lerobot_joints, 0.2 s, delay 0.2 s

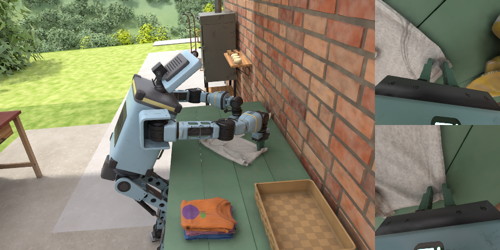R joints 112 11 -93 44 -93 81 -83, 672 -142 795, 1 -1 -100, 90 44 1, 24. L joints 106 17 -81 63 75 -88 -18, 628 126 794, 1 0 -100, 89 46 1, 25. Torso joints 367. Base. Camera -7 -1469 1717, 16 88 -45, 97 -22 -9
{"right_j1.pos": 111.8, "right_j2.pos": 10.7, "right_j3.pos": -92.5, "right_j4.pos": 44.0, "right_j5.pos": -93.4, "right_j6.pos": 81.0, "right_j7.pos": -82.6, "right_grip.pos": 21, "left_j1.pos": 105.6, "left_j2.pos": 17.0, "left_j3.pos": -81.1, "left_j4.pos": 62.7, "left_j5.pos": 75.1, "left_j6.pos": -87.6, "left_j7.pos": -18.0, "left_grip.pos": 23, "t1.pos": 366.7, "forward.pos": 0.0, "left.pos": 0.0, "turn_left.pos": 0.0}

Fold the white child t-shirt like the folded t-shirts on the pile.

{"right_j1.pos": 111.5, "right_j2.pos": 11.1, "right_j3.pos": -92.6, "right_j4.pos": 44.3, "right_j5.pos": -93.2, "right_j6.pos": 81.2, "right_j7.pos": -82.6, "right_grip.pos": 14, "left_j1.pos": 105.3, "left_j2.pos": 16.9, "left_j3.pos": -81.2, "left_j4.pos": 62.8, "left_j5.pos": 75.3, "left_j6.pos": -87.8, "left_j7.pos": -17.7, "left_grip.pos": 15, "t1.pos": 366.3, "forward.pos": -0.1, "left.pos": -0.1, "turn_left.pos": 0.0}
